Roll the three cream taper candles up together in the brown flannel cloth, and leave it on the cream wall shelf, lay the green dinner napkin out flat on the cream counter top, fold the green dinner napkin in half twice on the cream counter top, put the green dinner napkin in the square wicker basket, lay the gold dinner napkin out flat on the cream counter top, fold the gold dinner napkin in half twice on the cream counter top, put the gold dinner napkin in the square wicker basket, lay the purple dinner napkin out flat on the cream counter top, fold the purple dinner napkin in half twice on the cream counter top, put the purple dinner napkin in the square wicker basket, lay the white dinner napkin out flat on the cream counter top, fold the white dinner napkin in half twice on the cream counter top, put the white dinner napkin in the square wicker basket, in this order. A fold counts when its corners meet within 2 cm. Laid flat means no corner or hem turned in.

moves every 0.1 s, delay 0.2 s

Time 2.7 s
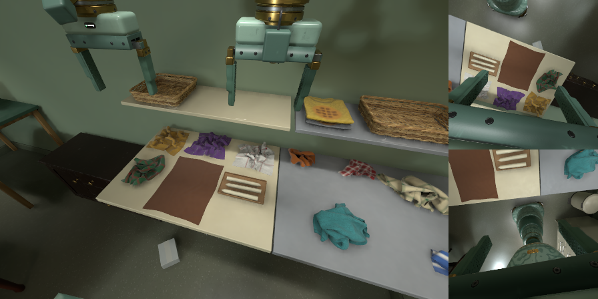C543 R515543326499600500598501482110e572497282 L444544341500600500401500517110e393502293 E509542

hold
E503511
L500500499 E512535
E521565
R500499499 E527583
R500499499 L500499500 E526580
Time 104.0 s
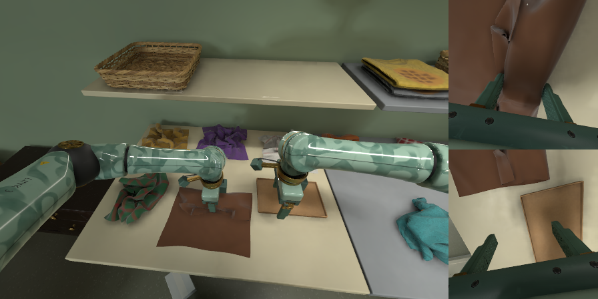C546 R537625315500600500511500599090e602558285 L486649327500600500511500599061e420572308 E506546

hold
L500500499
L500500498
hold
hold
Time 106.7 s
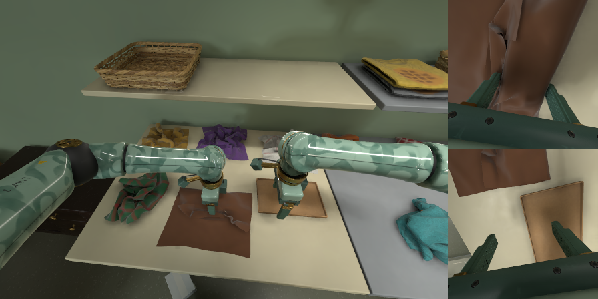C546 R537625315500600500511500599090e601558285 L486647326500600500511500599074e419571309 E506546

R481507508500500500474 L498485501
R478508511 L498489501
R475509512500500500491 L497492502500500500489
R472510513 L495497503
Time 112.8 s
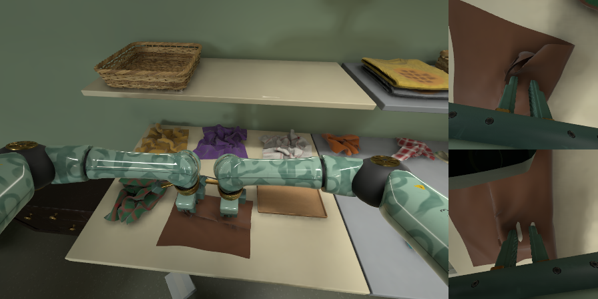C546 R501644316500600500511500599020e568572295 L470645319500600501511499599020e403568304 E506546

R499501489 L499503487
R499501488 L498502488
R499500489 L499501488
R499499489 L499500488
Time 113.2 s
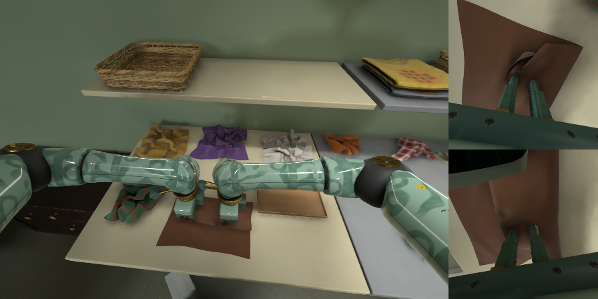C546 R501644312500600500511500599020e568572295 L469646315500600500511500599020e402569303 E506546

R500499489 L499500489
R499500490 L499500490
R499500491 L499500491
R499500492 L499500492
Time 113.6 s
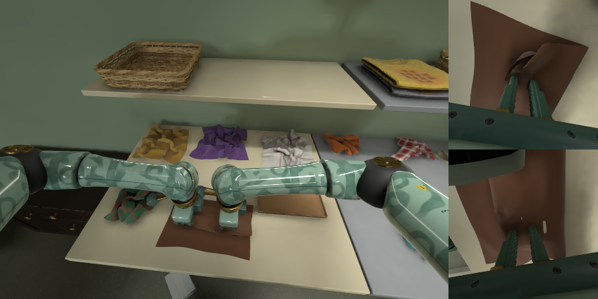C546 R501644308500600500511500599020e569572295 L469646310500600500511500599020e401569303 E506546

R500500495 L500500494
R500500497 L500500496
R500500498
hold
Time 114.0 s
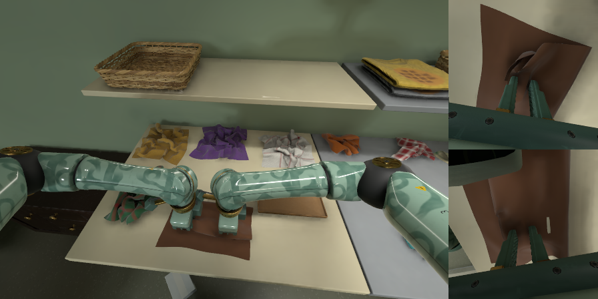C546 R500644305500600500511500599020e569572295 L468646307500600500511500599020e400570302 E506546

hold
hold
hold
R500499500 L500499500
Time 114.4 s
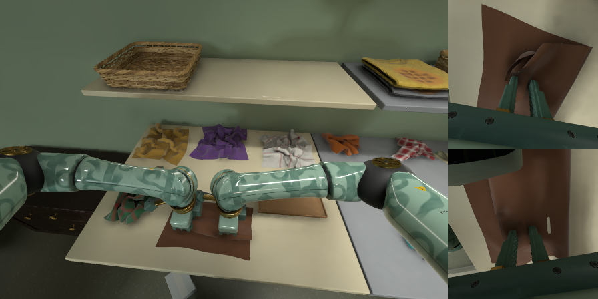C546 R500644305500600500511500599020e569572295 L468646307500600500511500599020e400570302 E506546

R500499501 L500499501
R500500503 L501500503
R500500504 L501500505
R501499505 L501499506
R501499507 L501499507
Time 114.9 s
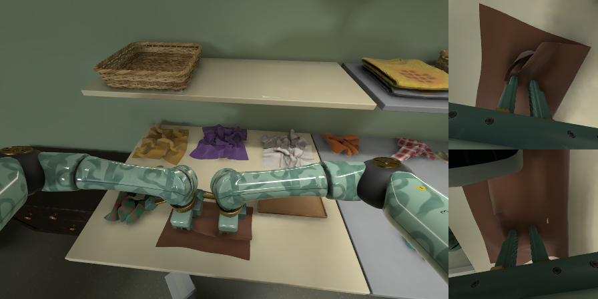C546 R500644306500600500511500599020e569572295 L468646308500600500511500599020e400570302 E506546

R501500508 L501500508
R500500509 L501500509
R501500510 L501499510
R501500511 L500499511
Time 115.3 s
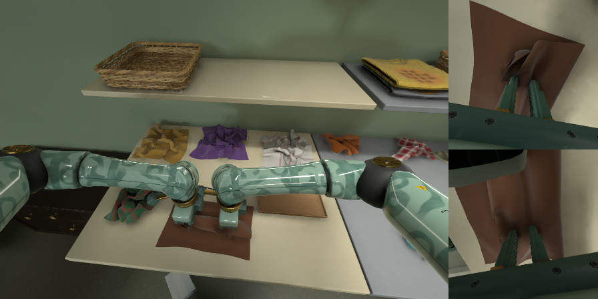C546 R501644309500600500511500599020e569572295 L469646311500600500511500599020e401569303 E506546

R501500511 L501500511
R501500511 L501500512
R501500512 L501499513
R501499513 L501499513
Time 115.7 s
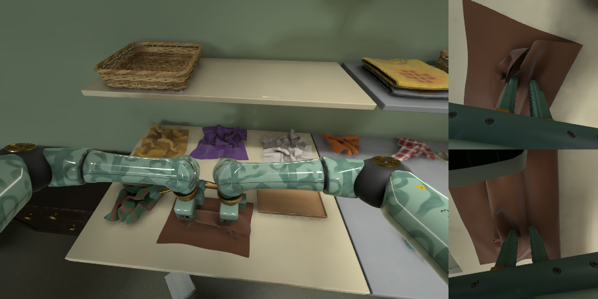C546 R501644313500600500511500599020e568572295 L469646316500600500511500599020e402569303 E506546

R501499513 L501500512
R501500512 L501500512
R501500511 L502500513
R501500512 L502500512
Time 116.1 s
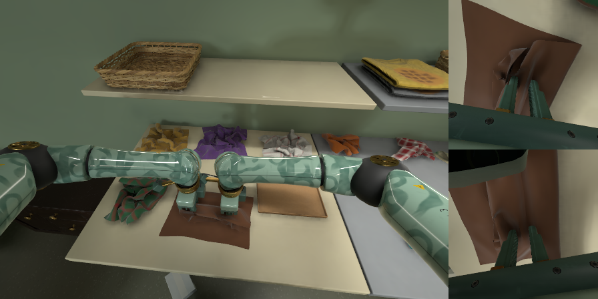C546 R502644319500600500511500599020e567571296 L470646322500600500511500599020e404569304 E506546

R501500512 L501500511
R501500511 L501499511
R501500510 L501499511
R501500509 L501500510
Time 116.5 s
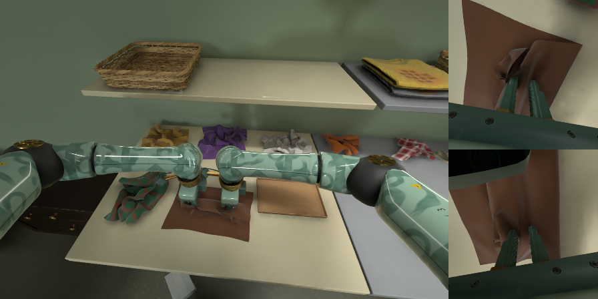C546 R502644324500600500511500599020e566571296 L470646327500600500511500599020e406568305 E506546

R501500508 L501500509
R501500507 L501500507
R501500506 L501500506
R500500505 L500500505
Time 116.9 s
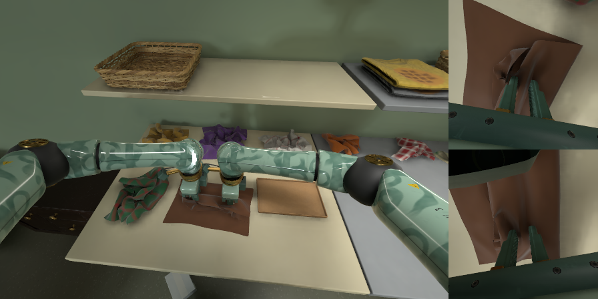C546 R503644328500600500511500599020e564571296 L471646331500600500511500599020e407568306 E506546

R500500504 L500499504
hold
L500500501
hold
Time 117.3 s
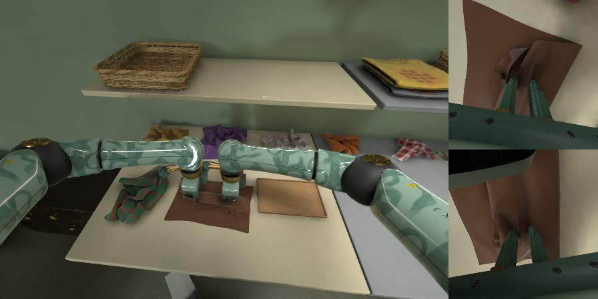C546 R503644330500600500511500599020e564571296 L471646333500600500511500599020e408568306 E506546

hold
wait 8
R500497500 L500496499
R500493500 L500492499
R500489499 L500488499
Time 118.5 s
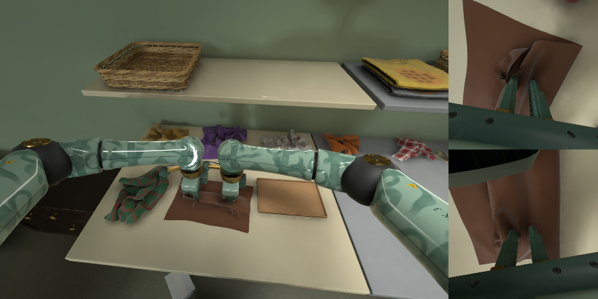C546 R503644330500600500511500599020e564571296 L471646333500600500511500599020e408568306 E506546

R501486498 L499486499
R501487498 L499486498
R502489498500500500506 L498488498500500500506
R504491496 L496491497
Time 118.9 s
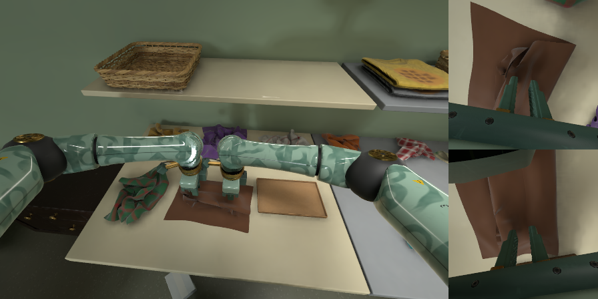C546 R503639330500600500511500599020e565569297 L471641333500600500511500599020e407566307 E506546

R507494493500500500506 L493493495500500500507
R510495489 L488494494
R514495487499500500506 L484495492500500500506
R516496486 L482496492
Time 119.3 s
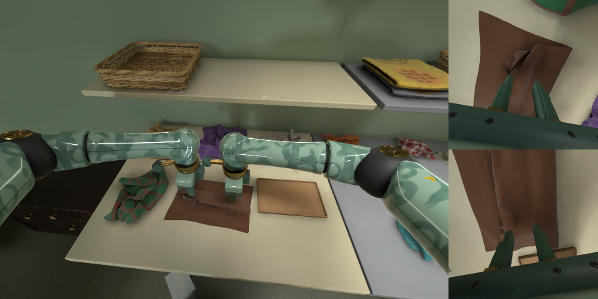C546 R505636327500600501511499599032e568567297 L468637332500600500511500599032e404563306 E506546

R517497485500500500506 L481496492500500500506
R517497485 L481496492
R515498487500500500506 L483497492499500500506
R511499490 L488498494
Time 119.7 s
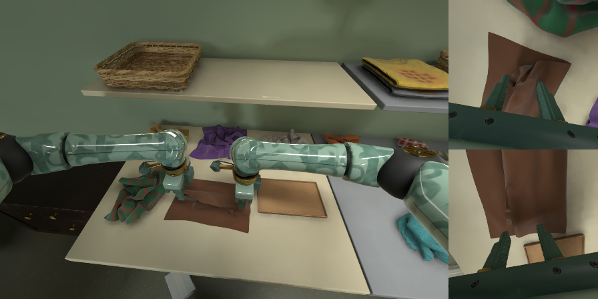C546 R512635321500600501511499599044e576565295 L460635328500600501511499599044e397562303 E506546

R507499493 L492499496500500501500
R504499496499500500500 L496499498
hold
hold
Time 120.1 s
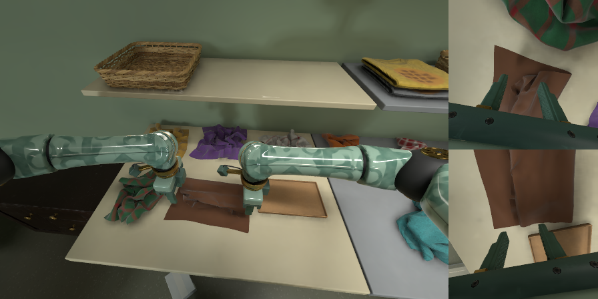C546 R516634318500600501511499599050e582565294 L456635326500600500511500599050e392561300 E506546

hold
R498503500501500500500 L501503501501500500505
R496506500502500500503 L503507502502500499510
R495510499502500500500 L505512503502500499500
R494513499503500499500 L506514503502500500506
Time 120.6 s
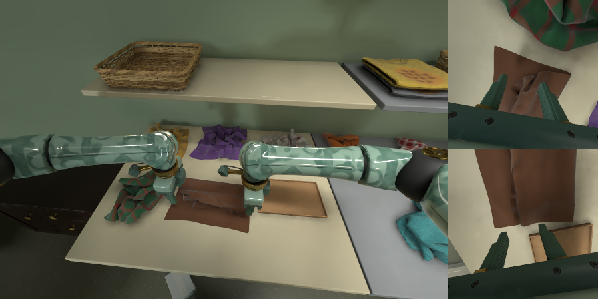C546 R516635318500600501511499599050e583565294 L456635327500600501511499599055e392561300 E506546

R495515499503500499500 L506515503503500500500
R496515499502500500500 L504515503
R498513499 L502514501
R500513500 L500513500501500500500
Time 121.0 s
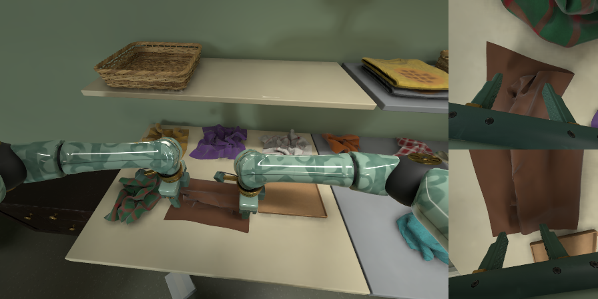C546 R514640317501600504511496599053e580568293 L458641328500600504511496599066e394565300 E506546

R500512500 L500512499
R500511500 L500511499
R500509499 L500509500
R500506499 L500506500
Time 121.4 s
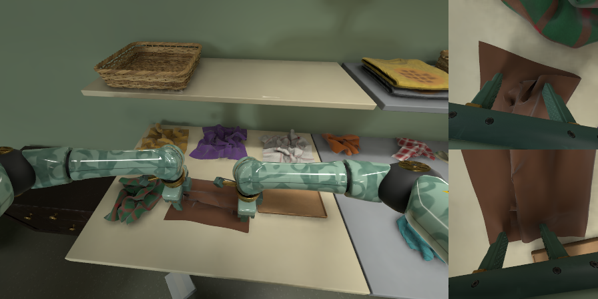C546 R513646317501600505510495599053e579572292 L458647328500600505511495599066e395568300 E506546

R500503500
L500502499
R500502499
R500502497 L500502497
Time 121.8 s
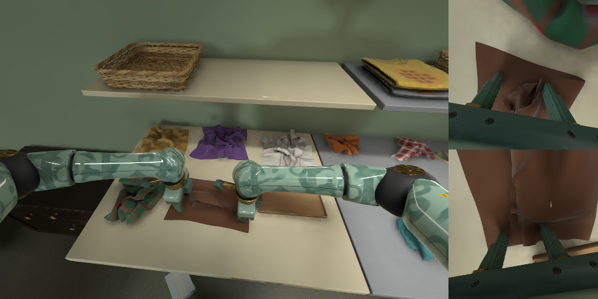C546 R513649318501600505510495599053e578574292 L458649329500600505511495599066e396569300 E506546

R499501495 L499502494
R499501493 L499502492
R499501491 L499502490
R500501489 L498502489
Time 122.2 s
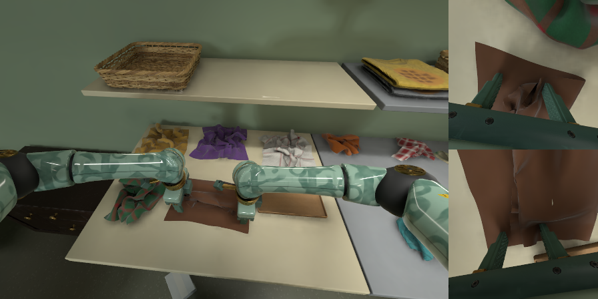C546 R513649317501600505511495599053e578574292 L458649328500600505511495599066e396569300 E506546

R500501488 L498502487
R499501487 L498502485
R499501486 L498502484
R499501485 L498502484
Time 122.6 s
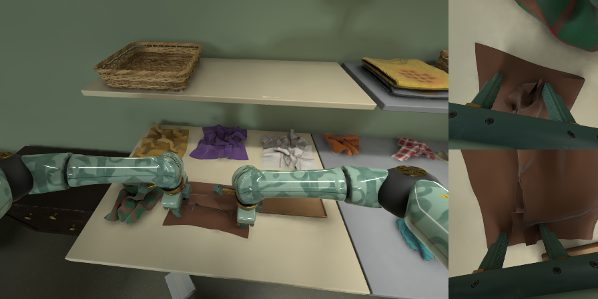C546 R513649313500600505511495599053e579574291 L458649323500600505511495599066e394570298 E506546

R499501484 L498502483
R499501484 L498502483
R499501484 L497503483
R499501484 L497503483
